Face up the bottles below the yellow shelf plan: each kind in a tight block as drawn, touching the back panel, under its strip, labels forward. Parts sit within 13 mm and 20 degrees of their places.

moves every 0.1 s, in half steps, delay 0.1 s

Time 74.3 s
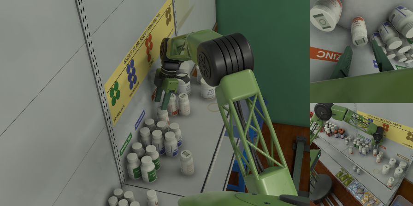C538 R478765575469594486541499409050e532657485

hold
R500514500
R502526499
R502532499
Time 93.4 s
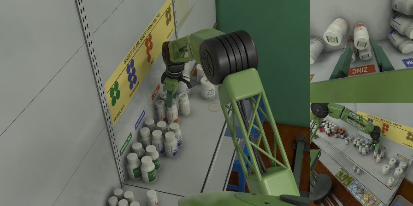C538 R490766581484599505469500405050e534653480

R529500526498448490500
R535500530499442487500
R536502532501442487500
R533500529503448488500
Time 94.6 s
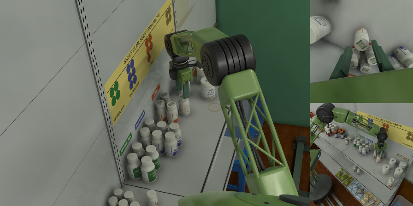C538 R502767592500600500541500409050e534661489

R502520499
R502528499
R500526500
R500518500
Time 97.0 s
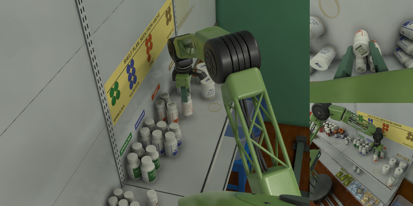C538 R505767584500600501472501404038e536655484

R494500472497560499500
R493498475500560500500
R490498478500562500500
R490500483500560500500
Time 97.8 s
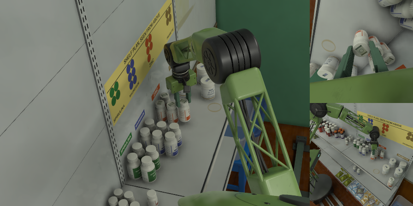C538 R502767575500600500410500457038e535651478

R498502496500510500500
hold
hold
hold
R500508500
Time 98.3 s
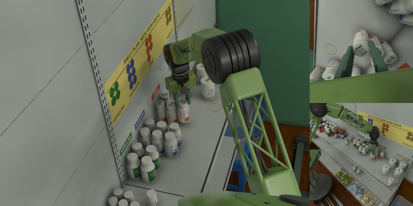C538 R501767575500600500407500464038e535651478

R500514500
R499520503
R497520503
R497516503
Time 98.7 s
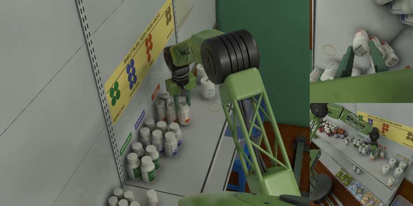C538 R501770575500600500407500463038e534652479

R497510503
R498506501
R500506500500500500510
R500502500500500500509
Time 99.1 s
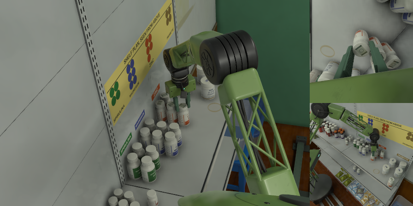C538 R501773576500600500407500463038e534653480

hold
hold
hold
hold
R500484500
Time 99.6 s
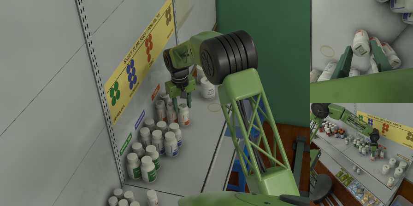C538 R501773576500600500407500463047e534653480

R500470500
R502468499
R506478504500496500500
R516488511500484500500
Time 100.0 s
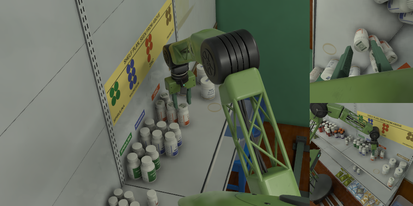C538 R501768576500600500407500463047e534652479

R529494520500472500503
R545500532500460500500
R561502543500448500500
R576502554500442500500
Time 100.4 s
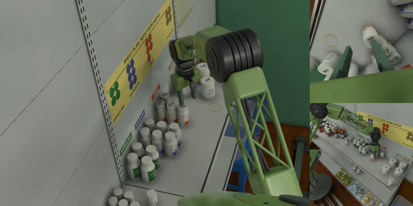C538 R508766581500600500418500442050e537652480

R587500562500440500500
R595500565500440500500
R596500567500440500500
R589500563500440500500
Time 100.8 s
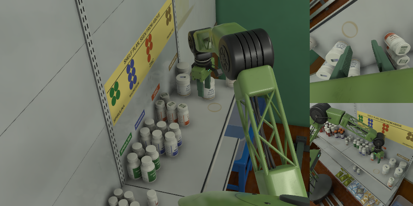C538 R527766594500600500451500413050e546657488

R583500559502440499500
R570500548502444499500
R552500538500452500500
R536500526500466500500
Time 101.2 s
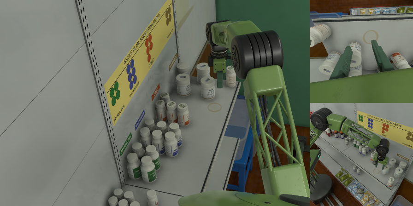C538 R544766606500600500492500400050e555664497

R523502516502478499500
R510500507
R501500502500496500500
R500500500
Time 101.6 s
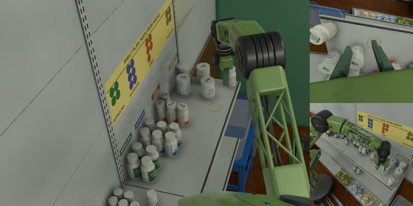C538 R548767609500600500506500400050e558666499

hold
B501499500
B507494500
B518484500
B529473500
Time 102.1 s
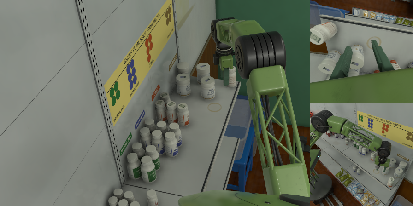C538 R548766611500600500506500400050e560666503

B537466500
B538465500
B533469500
B524478500
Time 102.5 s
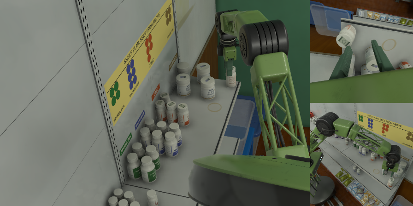C538 R556767630500600500506500400050e567666523

B512489500
hold
hold
hold
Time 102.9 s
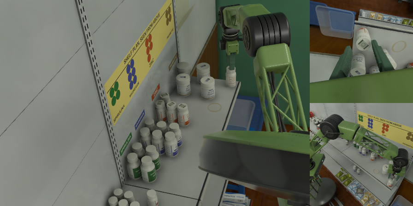C538 R558767636500600500506500400050e569666527

hold
hold
hold
R501504497
R503508497
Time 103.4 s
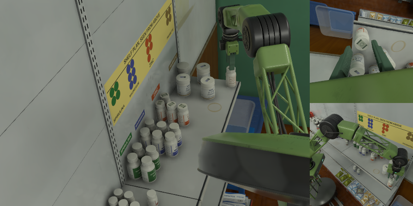C538 R558767636500600500506500400050e568666527

R503510497
R502512499
R500520500
R500524500
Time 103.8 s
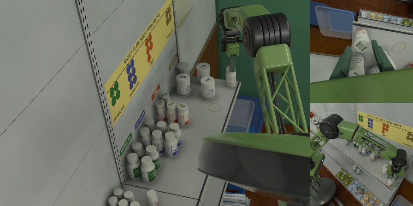C538 R558769635500600500506500400050e569667527

R500520500
R500510500
hold
hold
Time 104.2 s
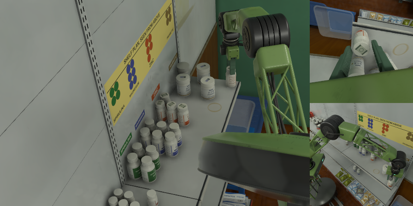C538 R558772635500600500506500400050e568668528

R500500500500500500482
hold
hold
hold
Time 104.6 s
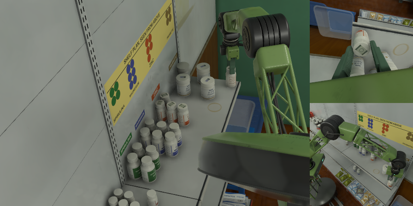C538 R558773635500600500506500400038e568668528

hold
hold
R500500500500500500493
hold
R500500500500500500504
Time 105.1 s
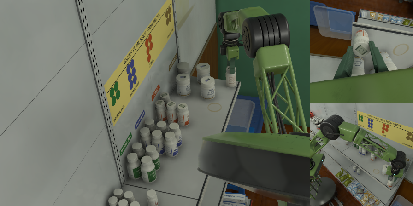C538 R558773635500600500506500400038e568668528

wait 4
R500486500
R498472496500502500500
R494460483500508500500
R486458464500514500500
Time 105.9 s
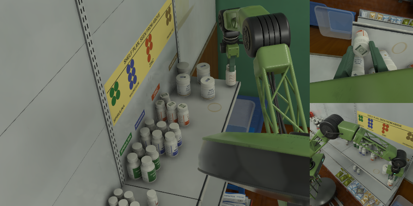C538 R558769635500600500505500400038e569667527

R476470441500524500500
R464488424500532500500
R453498414500536500500
R444498409500538500500
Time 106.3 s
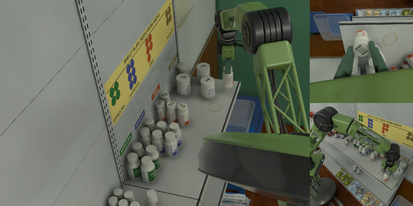C538 R552764622500600500485500401038e566657517

R435498413498540501500
R426500423498540501500
R421500435498540501500
R415498442500540500500
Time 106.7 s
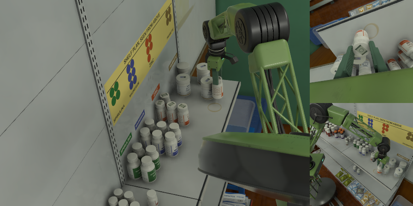C538 R538764604500600500457500410038e560647505

R409500453500540500500
R402500463498540501500
R396500474498540501500
R393500482500540500500
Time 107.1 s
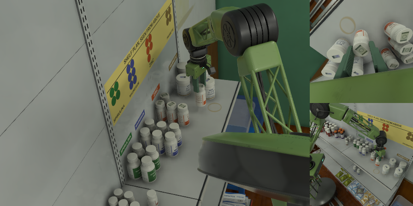C538 R518764594500600500432500426038e550644498

R401502489500536500500
R417506495500532500500
R441512500501524502500
R461516502501514502500
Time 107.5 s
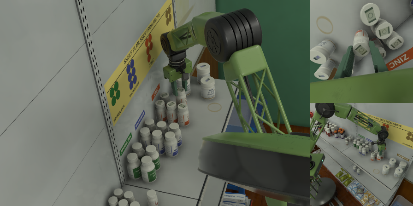C538 R498765592501600500416501446038e539647498

R484512503
hold
hold
hold
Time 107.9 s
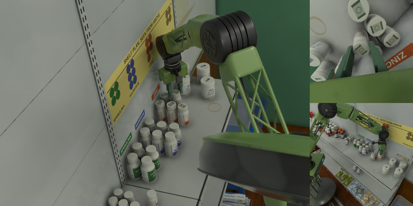C538 R495767593500600500414500449038e536649500

hold
R499508498
R499514498
R497520497
R497520497
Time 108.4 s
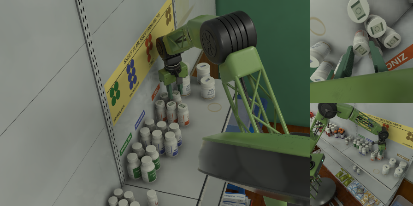C538 R495769592500600500414500449038e536649500

R497516497
R497510499
R499504498
R500504500500500500510
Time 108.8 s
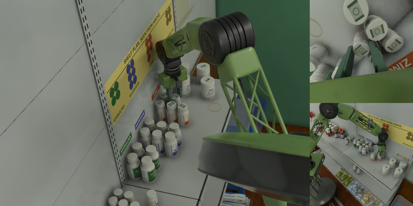C538 R494772592500600500414500449038e535651501

R500502500500500500509
hold
hold
hold
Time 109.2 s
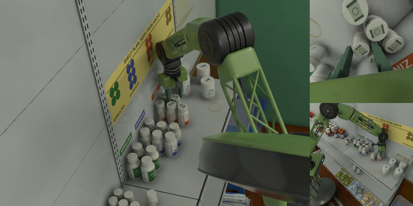C538 R494773592500600500414500449047e535651501

hold
R500484500
R502468504500498500500
R503458516503490501500
R505462535506478504500
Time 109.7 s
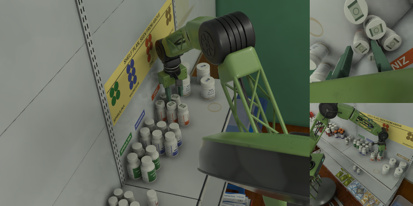C538 R494769592500600500414500449047e536650500

R510478557508462508500
R515492577511452510500
R518500599512446512500
R521498611510446513500
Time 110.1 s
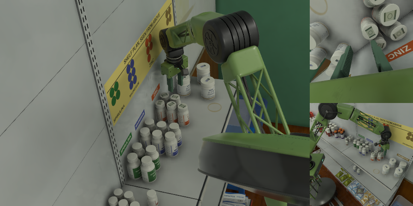C538 R496764606493600506433500426047e540653506

R522500617508446514500
R521500616509446516500
R520498614507446516500
R520498609506446517500
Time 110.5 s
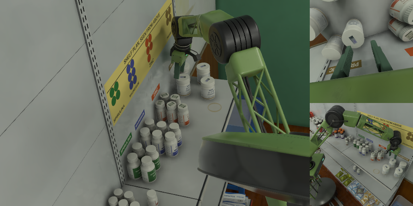C538 R500764628482598507463499407047e544663519

R516502596504448518500
R514500575503452516520
R509508551500464511500
R505516531501478506500
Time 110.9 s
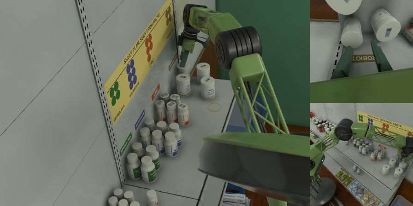C538 R504763648469595500501500400047e549683537

R501510513502490504500
R501502502501498502500
hold
hold
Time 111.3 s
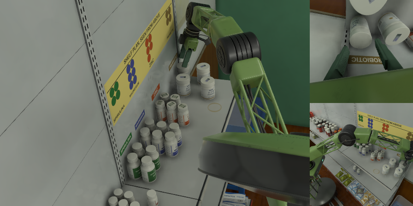C538 R505765652466594496511500401067e550689542

R498500501
hold
hold
R501512502
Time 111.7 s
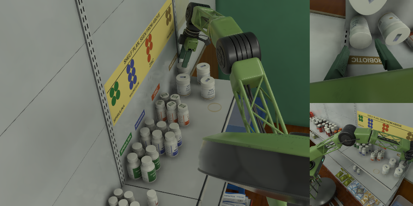C538 R505765652466594496511500401066e550689542

R501526502
R501534502
R500528500
R500518500
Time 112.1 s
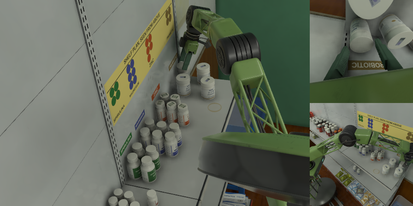C538 R505770652466594496511500401067e550691543

R500510500
hold
hold
R500500500500500500487
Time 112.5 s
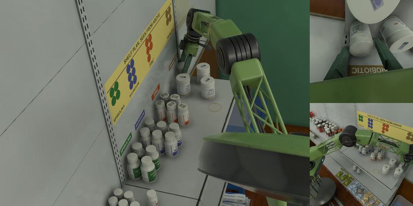C538 R505772652466594496511500401067e550691543

hold
hold
hold
hold
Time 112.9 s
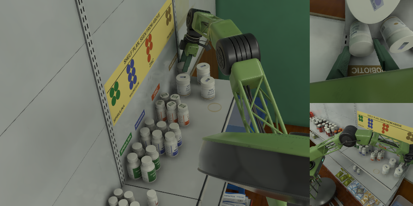C538 R505772652466594496511500401060e550691543

R500500500500500500492
hold
hold
R500486500500506500500
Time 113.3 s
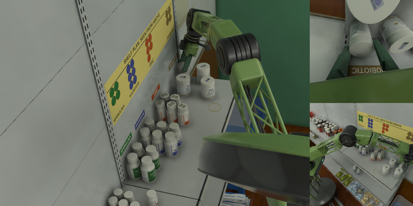C538 R505772652466594496511500401059e550691543

R500474500500514500500
R502464499500524500500
R500468500500536500500
R500480500500548500500
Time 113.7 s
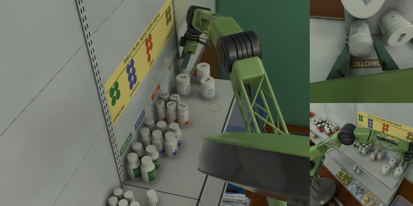C538 R505767652466594501497500400059e550688541

R500490500500554500500
R501500502500556500500
R500500500500554500500
R500498500500550500500
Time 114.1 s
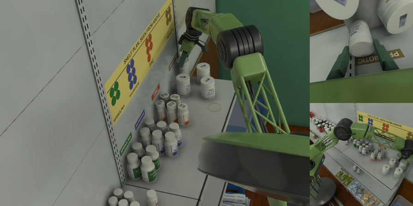C538 R505766652469594514459500409059e550679535

R498498501500544500500
R500502500500530500500
R500504500500518500500
hold
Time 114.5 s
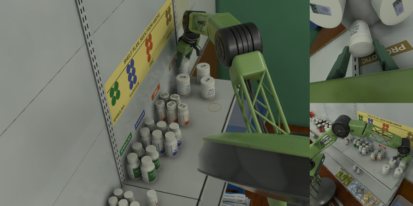C538 R505766652474594522435500424059e548675531

hold
hold
R502510499500502500500
R502522499
R500526500
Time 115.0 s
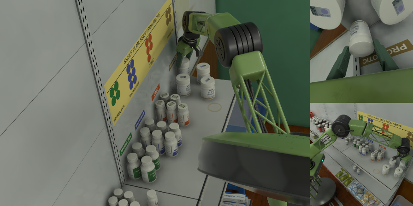C538 R505767652474594523433500425059e548674530

R496522502
R496514502
R496510502
R499506498
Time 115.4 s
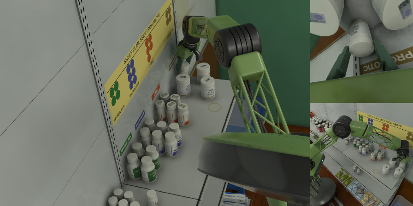C538 R505772653474594523433500426059e548676532

R499504498500500500510
R500500500500500500508
hold
hold
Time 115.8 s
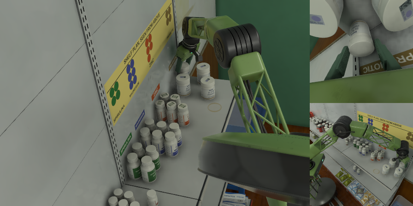C538 R504772652474594523433500426068e547676532

hold
hold
R500484500
R499468498500500500503
R500464489500506500500
